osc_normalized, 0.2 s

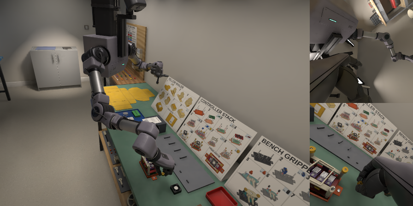R 579 -502 70, 0 -1 -100, 78 63 0, 8, tips 15 35 124, 21 58 125, 5 59 125, -11 40 61, -27 37 56. L 359 107 349, 74 -64 18, 66 65 -39, 96, tips 15 12 123, 26 -105 124, 5 -106 125, -16 -106 122, -40 -102 103. Base. Camera 694 -1106 727, -26 86 -44, 95 32 7

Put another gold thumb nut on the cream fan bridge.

[-0.121, 0.022, 0.163, 0.000, 0.002, 0.337, 1.00, 0.003, 0.015, -0.003, 0.000, 0.000, 0.000, 0.000, 0.000, 0.000, 0.000, 0.003, -0.008, 0.000, 0.000, -0.007, 0.000, 0.000, 0.000, 0.000, 0.000, 0.000, -1.00, 0.000, 0.000, 0.000, 0.000, 0.000, 0.000, 0.000, 0.000, 0.000, 0.000, 0.000, 0.000, 0.000, 0.000, 0.000, 0.000, 0.000, 0.000]
